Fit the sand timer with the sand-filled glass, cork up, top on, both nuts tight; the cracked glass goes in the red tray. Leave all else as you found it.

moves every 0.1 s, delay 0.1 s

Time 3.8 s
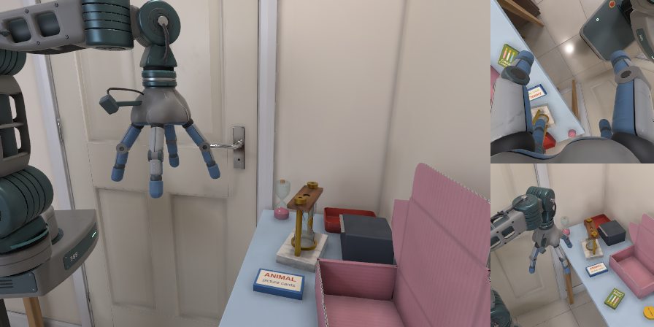C515 R459542383500600500492500600160t500407658i593500658m500593658r407500658e390485373

hold
R500497500
R500491500e500491500
R500482500e500482500
R500474500e500477501
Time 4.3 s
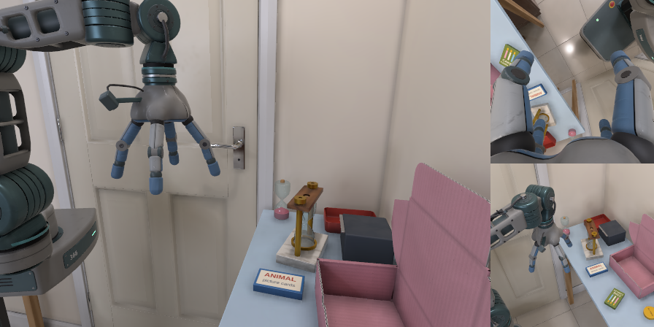C515 R459539383500600500492500600160t500407658i593500658m500593658r407500658e390484373

R500471500e499477501
R500473500e499477501
R500475500e500477500
R500480500e502477499
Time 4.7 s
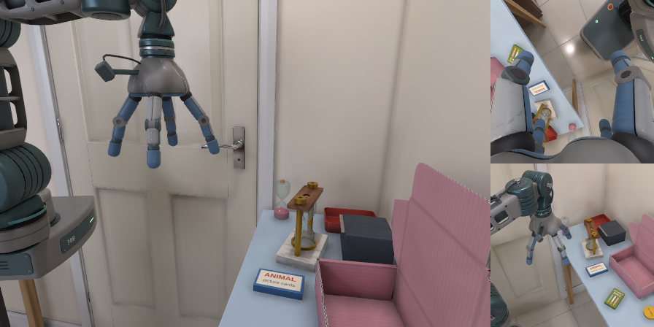C515 R459528383500600499492501600160t500407658i593500658m500593658r407500658e390474373

R500488500e502484498
hold
R500501500
hold
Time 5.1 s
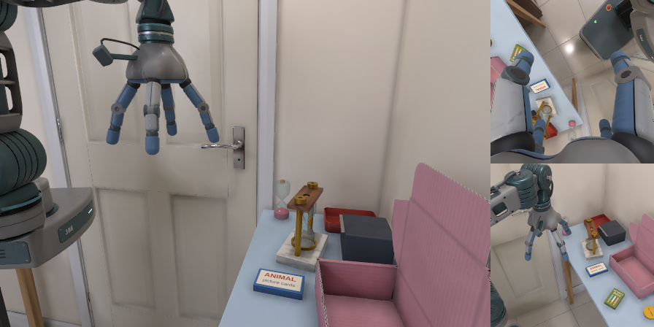C515 R459524383500600500492500600160t500407658i593500658m500593658r407500658e390467373

hold
hold
B501500502
B510500512
B525501529
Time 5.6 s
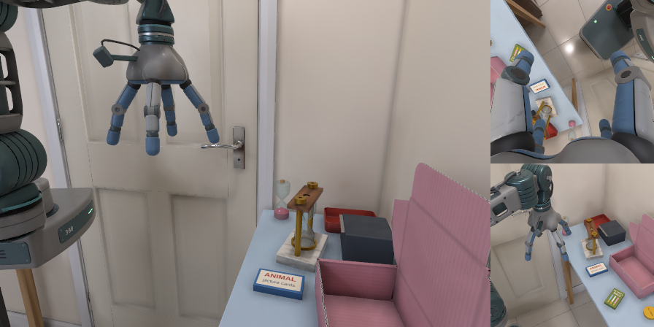C515 R459524383500600500492500600160t500407658i593500658m500593658r407500658e392468373

B539502546
R503501502 B548502556
R500500502 B552503559
B550503557
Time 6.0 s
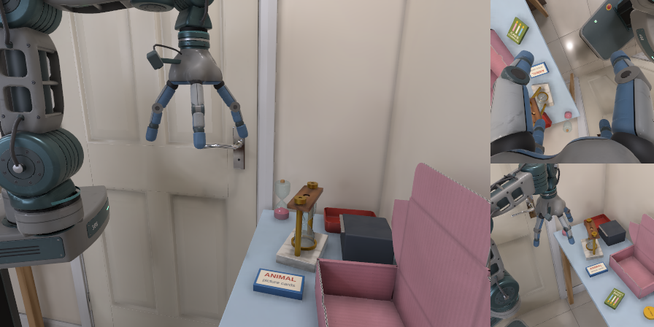C515 R476524399500600500480500598160t500407658i593500658m500593658r407500658e409468380

B541502547
R499499499 B528501529
B513500511
B507500493
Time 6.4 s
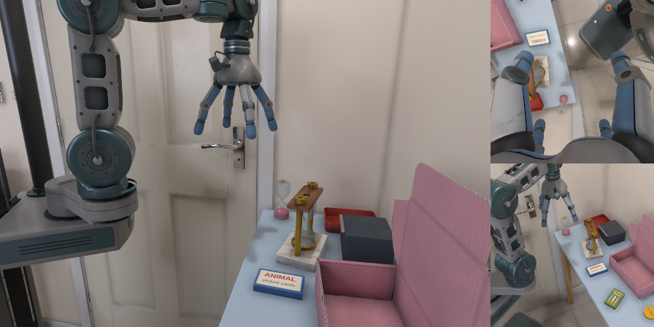C515 R494524421500600500466500594160t500407658i593500658m500593658r407500658e430468392

B511500476
R501501499 B520499461
B528499447
R501501498 B533498438
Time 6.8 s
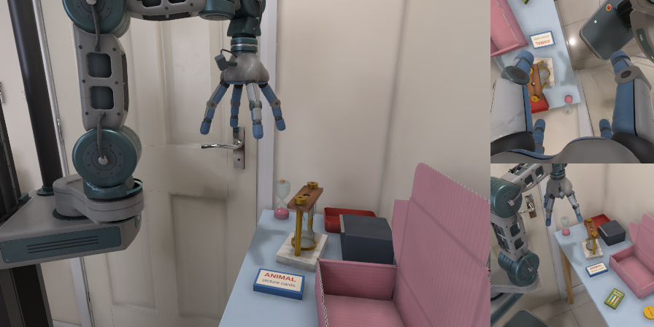C515 R500524413500600500474500597160t500407658i593500658m500593658r407500658e436468390

B536498432
B537498430
B537498433
B534498438
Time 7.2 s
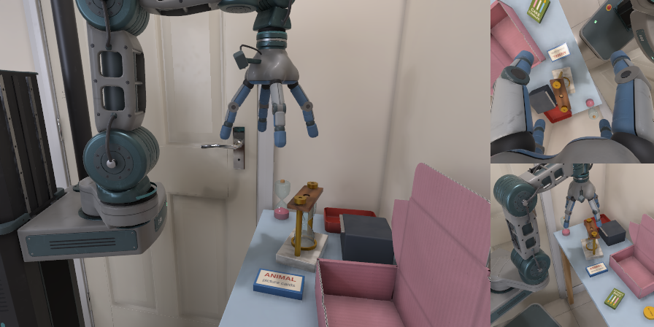C515 R512524395500600500491500600160t500407658i593500658m500593658r407500658e443468385

B528498448
B521499461
R499499501 B513499478
hold
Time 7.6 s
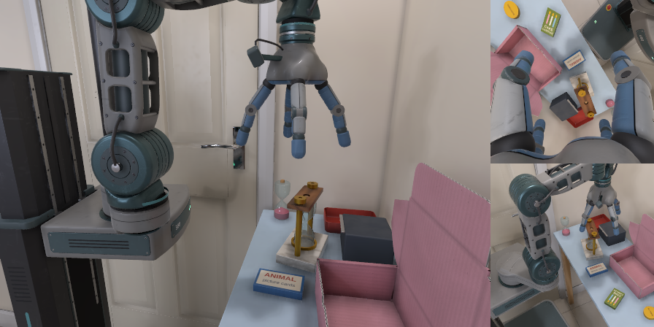C515 R520524377500600500508500600160t500407658i593500658m500593658r407500658e450468378

R499499502
hold
hold
hold
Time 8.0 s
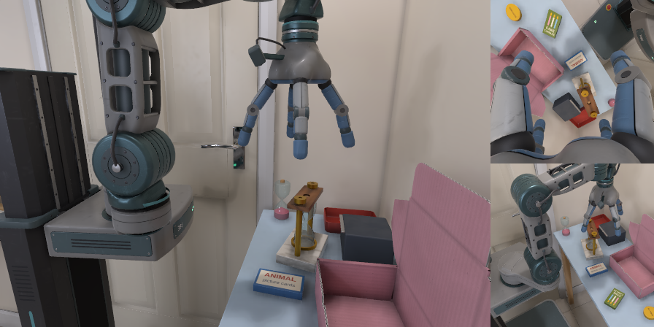C515 R520524377500600500509500600160t500407658i593500658m500593658r407500658e451468378

hold
R502503501500503500500t500502500i498500500m500498500r502500500e496500499 B500500500
R503506502500506500500t500512500i488500500m500488500r512500500e494500499
R501507502500507500500
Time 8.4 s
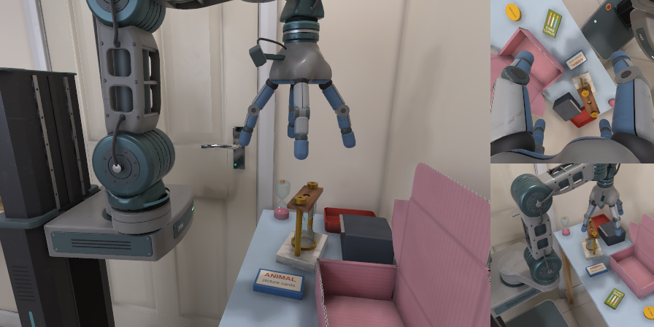C515 R521525377500600500512500599160t500408658i592500658m500592658r408500658e450468377

R503510503500512500500t500511499i489500499m500489499r511500499
R507519505500521500500t500511499i490500499m500490499r510500499
R510526509500533500500t500512500i489500500m500489500r511500500
R511529511499543500500t500513500i488500500m500488500r512500500
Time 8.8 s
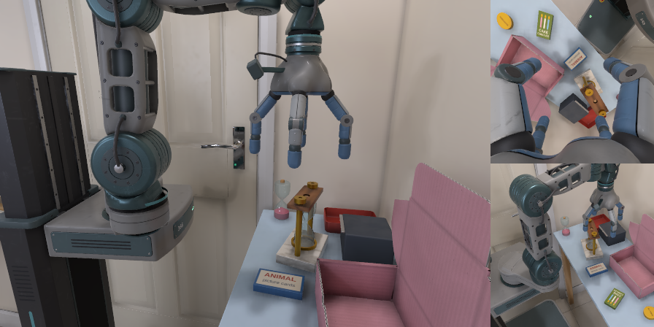C515 R522530378500600500529500596136t500423657i578500657m500578657r422500657e451468378

R510526512499549500500t500513500i488500500m500488500r512500500
R508520513500551499500t500512500i488500500m500488500r512500500
R506514513500552499500t500512500i488500500m500488500r512500500
R504509513500552500500t500512500i488500500m500488500r512500500
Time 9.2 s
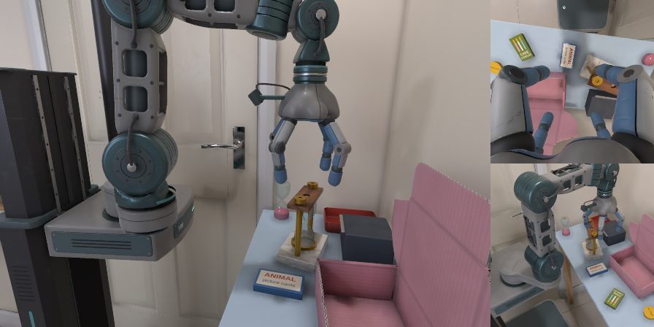C515 R527541384500600500588500548102t500441657i563500658m500563658r437500658e456468381

R503506513500552500500t500512500i488500500m500488500r512500500e504500501
R502504513500552499500t500512500i488500500m500488500r512500500
R500502512501552499500t500512500i488500500m500488500r512500500
R501501512501552500500t500512500i488500500m500488500r512500500
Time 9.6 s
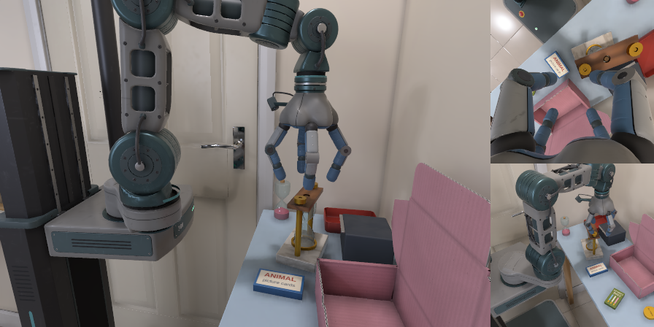C515 R528544389500600499596500473073t500456657i549500658m500549658r451500658e457468382

R501501512500552500500t500512500i488500500m500488500r512500500
R500500510500553500500t500505500i488500500m500488500r512500500
R500501510500553500500t500505500i493500500m500493500r507500500
R500501508501552500500t500508497i489500496m500489496r511500496
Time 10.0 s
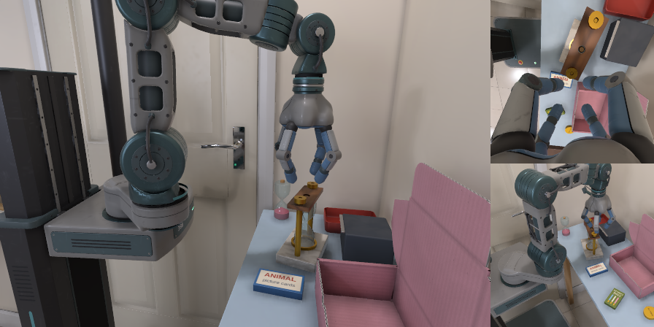C515 R528544394500600500551500414047t500468657i535500658m500535658r465500658e458468384

R500502507500552500500t500502500i496500500m500496500r504500500
R500502506500552500500t500506498i489500496m500489496r511500496
R500503505500552500500t500497502i501500502m500501502r499500502e501500502
R500504504500552500500
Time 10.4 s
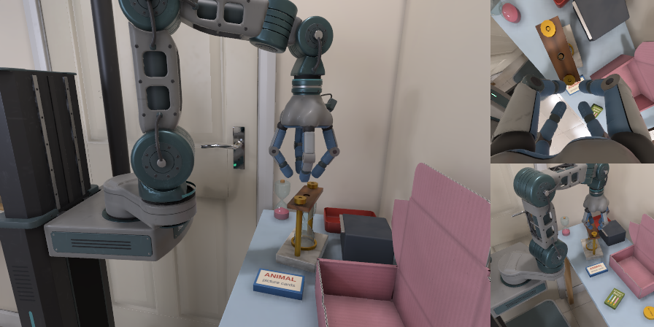C515 R528545397500600500478500403032t500474656i526500655m500526655r474500655e458468386

R500504503500553500500i504500502
R501504503500553500500t500499500
R500503502500545500500m500501500r499500500
R500502501500531500500
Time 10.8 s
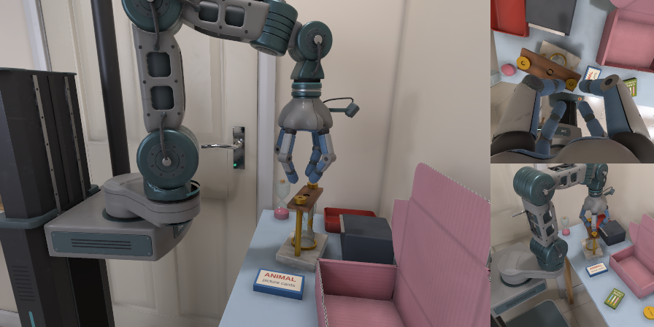C515 R528547398500600500417500445039t500471658i529500657m500529658r471500658e458468389

R500502501500521500500
R500502501500517500500
R500501500500517500500e498501516
R500501500500517500500e498502532
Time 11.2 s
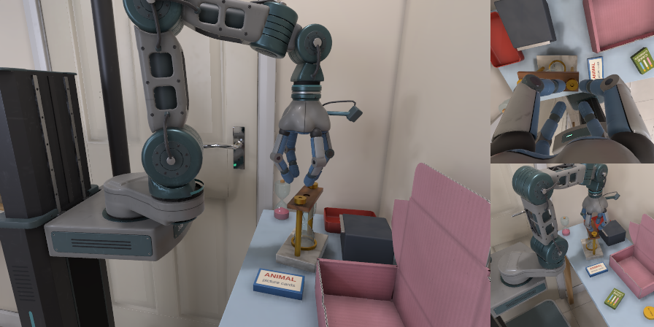C515 R528548398500600500403500474040t500471657i529500657m500530658r470500658e458468392

R501502502499518500500e499503543
R500502501499518500500e502502547
R499502500499519500500e505501548
R500502501499519500500e509500548
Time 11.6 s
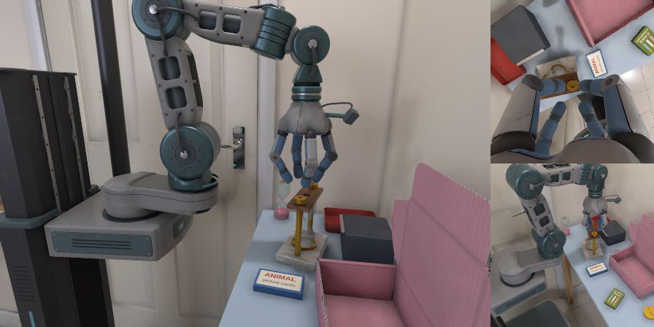C515 R528548398500600501400500501040t500471657i529500657m500530658r470500658e459469410

R500502501499519500500e514499547
R500505500499515500500e513498537
R499509500e510498520
R499509499e506499508
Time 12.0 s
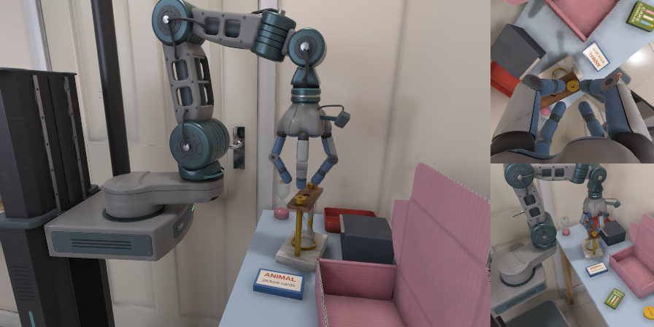C515 R528550399500600501403500525040t500471657i529500657m500530658r470500658e464468425

Re502500502
R500501500500500500500
hold
hold
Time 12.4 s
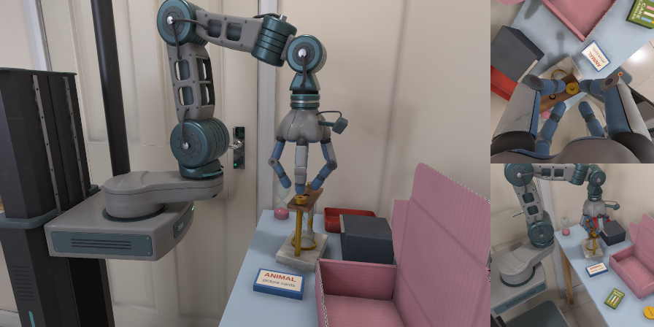C515 R528552399500600500403500525040t500471657i529500657m500530658r470500658e464468426

R500505500
R500509500
R500514500
R500516500
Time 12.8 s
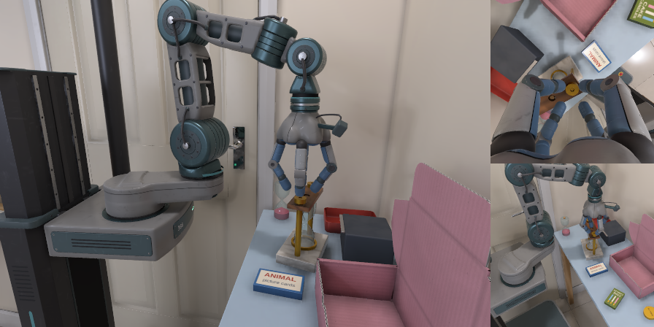C515 R528555399500600500403500525040t500471657i529500657m500530658r470500658e465468425

R500514500
R500510499
hold
R500501500
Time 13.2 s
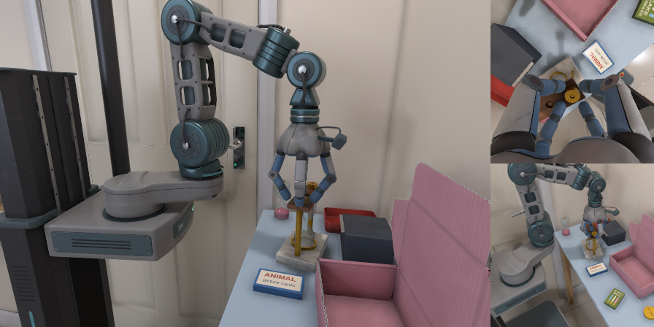C515 R528560398500600500403500525040t500471657i529500657m500530658r470500658e467468424

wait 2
R500500500
Rt500505500i495500500m500495500r505500500
hold
Rt500505500i495500500m500495500r505500500
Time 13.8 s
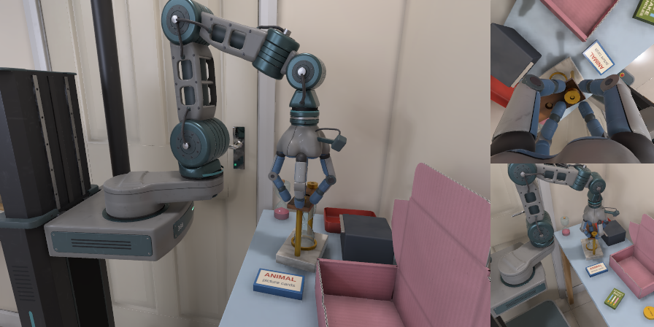C515 R528560399500600500403500525035t500473657i527500657m500528658r472500658e467468425

Rt500505500i495500500m500495500r505500500
Rt500505500i495500500m500495500r505500500
Rt500505500i495500500m500495500r505500500
Rt500500499i495500500m500495500r505500500
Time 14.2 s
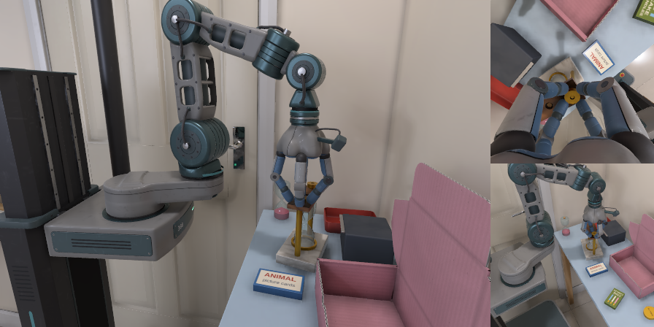C515 R528560399500600500403500525025t500478658i522500658m500523658r478500658e467468425

Rt500503499i496500498m500495498r504500498
Rt500507497i490500495m500490495r510500495
Rt500511495i485500492m500485492r515500492
R500500500500494500500i485500492m500485492r515500492
R500500500500481500500
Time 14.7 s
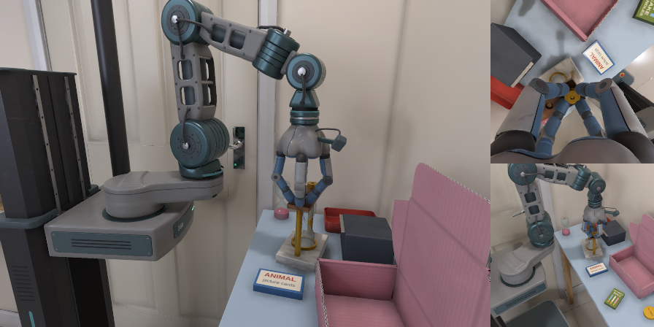C515 R528560399500600500403500524021t500480657i520500657m500520657r480500657e467468424

R500500500500466500500
R500499500500452500500
R500499500500444500500
R500500500500442500500
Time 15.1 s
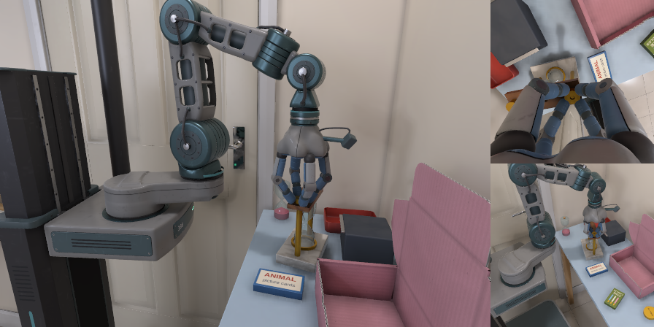C515 R528560399500600500405500469021t500480657i520500657m500520657r480500657e466468421

R500499499500442500500
R500499499500441500500
R500499499500441500500
R500499499500442500500e495501483
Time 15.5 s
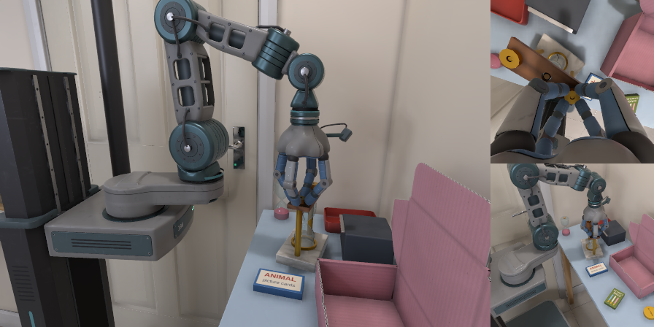C515 R528560399500600500461500408021t500480657i520500657m500520657r480500657e464468416

R500499499500442500500
R500499499501441500500
R500499500501441500500
R500499499500442500500
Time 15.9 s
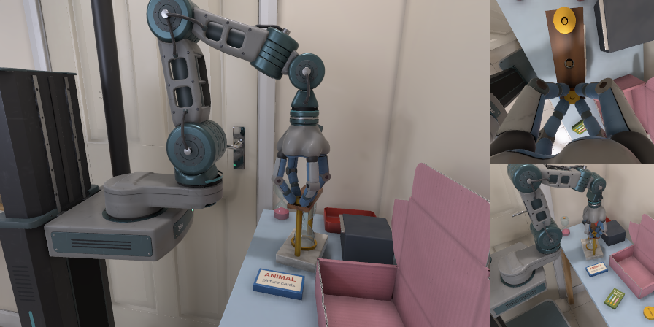C515 R528560399500600500533500406021t500480657i520500657m500520657r480500657e462468411

R500499499500442500500
R501499500500442500500
R501499499500441500500
R501499499500441500500
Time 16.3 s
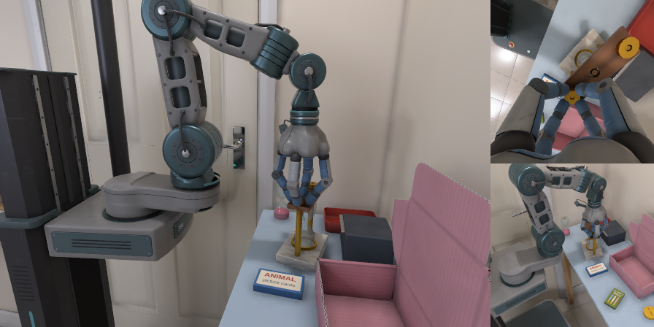C515 R528560399500600500596500473021t500480657i520500657m500520657r480500657e461468403

R501499500500442500500
R500499500500442500500
R500499500500441500500
R501499500500441500500
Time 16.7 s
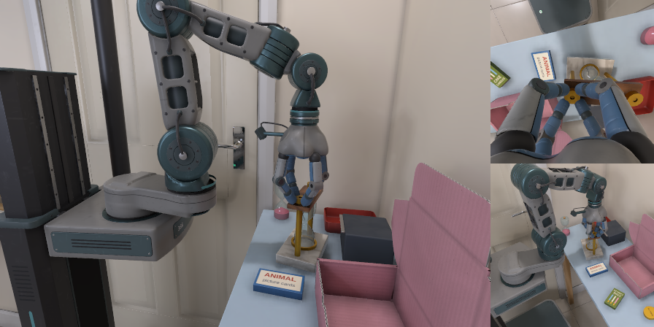C515 R528560399500600500584500555021t500480657i520500657m500520657r480500657e461468398

R501499500500442500500
R500499500500442500500
R500499500500441500500
R500499500500441500500
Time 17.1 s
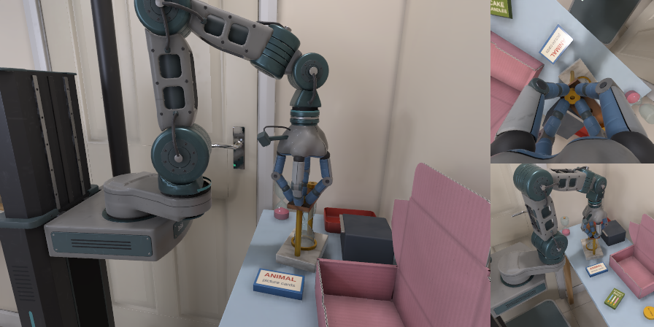C515 R528560399500600500514500599021t500480657i520500657m500520657r480500657e462468393

R500499500500442500500
R500499500500442500500
R500499500500441499500
R500499500500441499500
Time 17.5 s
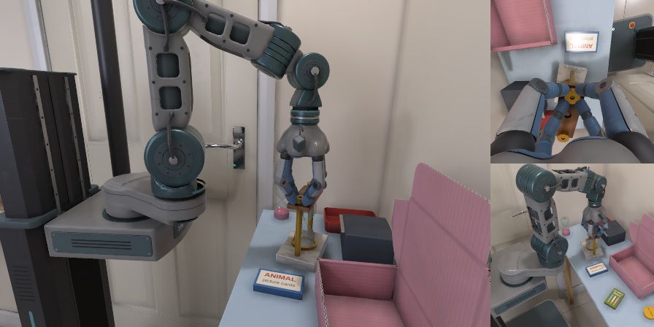C515 R528560399500600500443500582021t500480657i520500657m500520657r480500657e462468391

R500499500500447500500
R500499500500458500500
R500499500500472500500
R500499500500487500500
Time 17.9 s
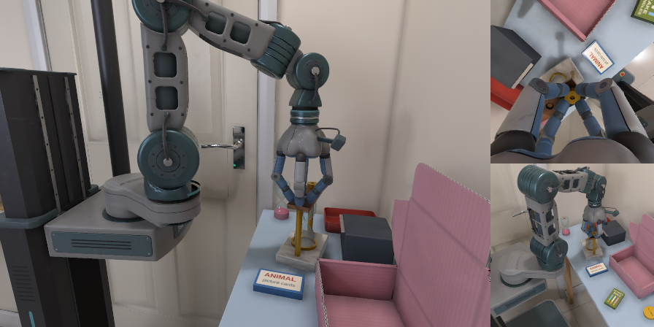C515 R528560399500600500401500515021t500480657i520500657m500520657r480500657e462468388

hold
hold
hold
hold
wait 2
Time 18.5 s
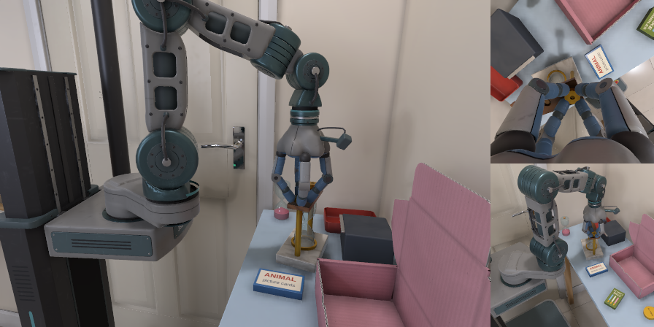C515 R528560399500600500400500509023t500479657i521500658m500521658r479500658e462468388

hold
Rt500504498i492500497m500492497r507500497
Rt500501500i499500500m500499500r501500500
Rt500498500i502500500m500502500r498500500
R500499500t500496500i504500500m500504500r496500500
Rt500493499i507500499m500507499r493500499
Rt500493500i507500500m500507500
Ri505500500m500504500r496500500
hold
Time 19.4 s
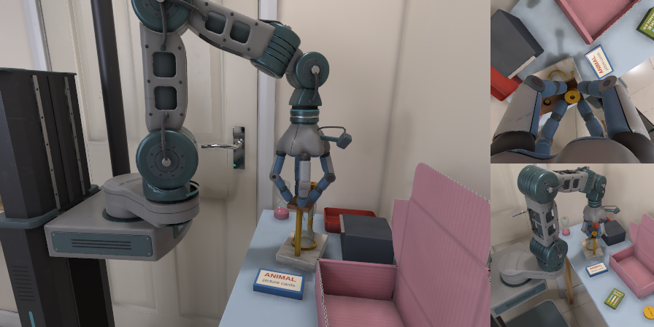C515 R528559399500600500400500509035t500473657i527500657m500527657r473500657e462468388

R500500500500507500500
R500500500500519500500
R500500500500534500500
R500500500500548500500r499500500
